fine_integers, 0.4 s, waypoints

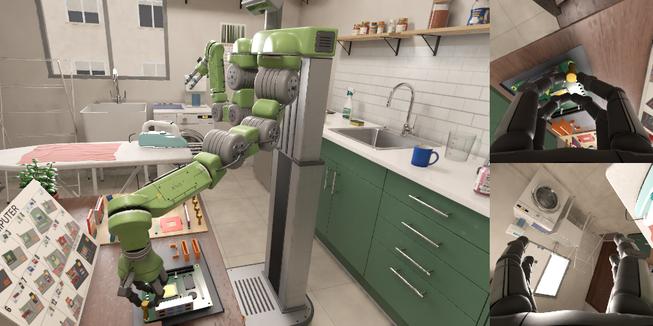R 222 -631 1255, 24 -75 -62, 74 56 -39, 126, tips 18 -74 147, 18 74 147, -18 74 147, -18 -74 147. L 506 502 829, -6 -17 -98, 92 -38 1, 12, tips 18 14 146, 18 -15 147, -18 -6 144, -18 6 144. Base. Camera 461 1096 1381, -28 -90 -34, -96 28 4
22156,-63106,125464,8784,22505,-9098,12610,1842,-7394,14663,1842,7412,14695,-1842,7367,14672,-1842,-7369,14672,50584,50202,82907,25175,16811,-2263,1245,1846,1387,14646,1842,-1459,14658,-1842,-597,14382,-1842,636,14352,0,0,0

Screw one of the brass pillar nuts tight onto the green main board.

22138,-63102,125471,8788,22510,-9088,12610,1842,-7381,14669,1842,7404,14701,-1843,7362,14675,-1842,-7362,14675,50503,50127,82710,25176,16816,-2254,0,1845,487,14290,1842,-72,14143,-1842,-128,14133,-1842,109,14128,7,6,3
